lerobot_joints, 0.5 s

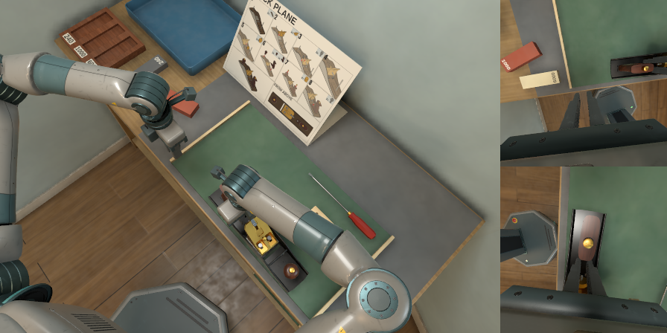R joints 104 24 -103 111 -81 79 11, 531 -56 43, 0 0 -100, 96 -28 0, 14. L joints 112 40 -96 110 -72 92 56, 547 184 163, 0 0 -100, -24 -97 0, 17. Torso joints 621. Base. Camera 324 -221 1012, 33 23 -92, 57 -82 0
{"right_j1.pos": 103.6, "right_j2.pos": 23.7, "right_j3.pos": -103.0, "right_j4.pos": 111.0, "right_j5.pos": -81.2, "right_j6.pos": 78.8, "right_j7.pos": 11.1, "right_grip.pos": 11, "left_j1.pos": 111.9, "left_j2.pos": 39.8, "left_j3.pos": -96.3, "left_j4.pos": 110.0, "left_j5.pos": -71.8, "left_j6.pos": 91.6, "left_j7.pos": 55.7, "left_grip.pos": 13, "t1.pos": 621.0, "forward.pos": 0.0, "left.pos": 0.0, "turn_left.pos": 0.0}

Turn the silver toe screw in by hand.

{"right_j1.pos": 103.9, "right_j2.pos": 24.3, "right_j3.pos": -103.3, "right_j4.pos": 112.6, "right_j5.pos": -81.4, "right_j6.pos": 78.4, "right_j7.pos": 12.0, "right_grip.pos": 11, "left_j1.pos": 112.0, "left_j2.pos": 39.8, "left_j3.pos": -96.3, "left_j4.pos": 110.1, "left_j5.pos": -71.8, "left_j6.pos": 91.6, "left_j7.pos": 55.8, "left_grip.pos": 13, "t1.pos": 621.1, "forward.pos": 0.1, "left.pos": 0.0, "turn_left.pos": 0.0}
